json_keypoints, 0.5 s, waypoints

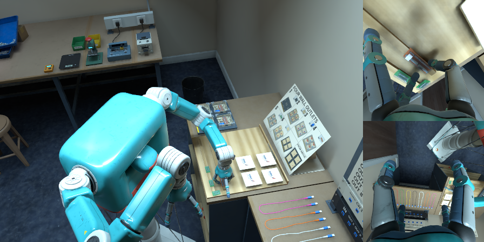R 382 -172 1314, 0 0 -100, 0 100 0, 126, tips 0 -73 123, 72 0 123, 0 72 123, -72 0 123. L 361 271 857, 0 -1 -100, 80 60 0, 29, tips 0 21 123, 94 0 111, 0 -21 123, -98 0 106. Base. Camera 682 -598 2170, -38 62 -69, 88 47 -7
{"right": {"points": [382.7, -172.1, 1434.0, 382.2, -245.3, 1314.1, 382.2, -99.2, 1313.9], "thumb": [0.0, -72.6, 123.2], "index": [72.4, 0.0, 123.3], "middle": [0.0, 72.4, 123.3], "ring": [-72.4, 0.0, 123.3]}, "left": {"points": [361.0, 272.0, 977.0, 381.1, 286.1, 856.9, 341.6, 256.4, 857.0], "thumb": [0.0, 21.4, 123.1], "index": [93.8, 0.0, 110.5], "middle": [0.0, -21.5, 123.1], "ring": [-98.4, 0.0, 106.1]}, "base": [0.0, 0.0, 0.000]}

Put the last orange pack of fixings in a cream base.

{"right": {"points": [382.2, -172.3, 1434.1, 382.1, -245.3, 1314.0, 382.1, -99.2, 1314.1]}, "left": {"points": [362.2, 272.2, 972.4, 381.4, 286.7, 852.2, 342.2, 256.6, 852.5], "thumb": [0.0, 21.6, 122.9], "index": [97.9, 0.0, 106.4], "middle": [0.0, -22.2, 122.4], "ring": [-97.9, 0.0, 105.7]}, "base": [0.0, 0.1, 0.000]}
